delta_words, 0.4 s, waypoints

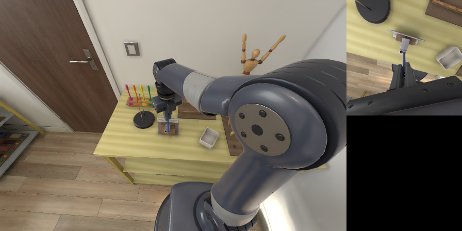R -25 450 372, -1 100 -1, 87 1 49, 6. Base. Head 4 50. Camera 662, 0 76 64, 100 0 0

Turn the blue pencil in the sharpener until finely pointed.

R down 2 cw 56 close 6 B500501500 E500499
